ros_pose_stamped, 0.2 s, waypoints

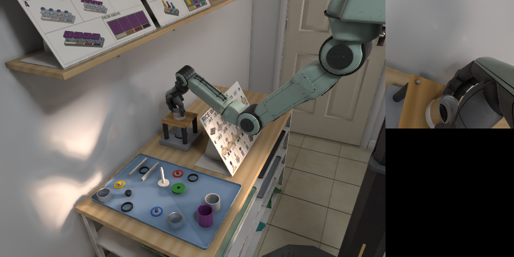R 784 -62 178, -4 -16 -99, 95 -30 1, 50, tips 20 20 149, 31 88 150, 8 90 150, -13 52 67. Base. Camera -70 902 877, 53 -66 -53, -80 -59 -6
pose: {position: {x: 0.7844, y: -0.0624, z: 0.1778}, orientation: {x: 0.803, y: 0.591, z: -0.065, w: 0.054}}
gripper: {position: 0.0502}
thumb: {thumb_x: 0.0196, thumb_y: 0.0200, thumb_z: 0.1486}
index: {index_x: 0.0310, index_y: 0.0881, index_z: 0.1502}
middle: {middle_x: 0.0082, middle_y: 0.0903, middle_z: 0.1496}
ring: {ring_x: -0.0133, ring_y: 0.0518, ring_z: 0.0671}
base: {forward: 0.0000, left: 0.0000, turn_left: 0.000}

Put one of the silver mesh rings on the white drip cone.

pose: {position: {x: 0.7843, y: -0.0625, z: 0.1767}, orientation: {x: 0.803, y: 0.591, z: -0.065, w: 0.054}}
gripper: {position: 0.0359}
thumb: {thumb_x: 0.0196, thumb_y: 0.0230, thumb_z: 0.1486}
index: {index_x: 0.0310, index_y: 0.0861, index_z: 0.1502}
middle: {middle_x: 0.0082, middle_y: 0.0883, middle_z: 0.1496}
base: {forward: -0.0001, left: 0.0000, turn_left: 0.000}
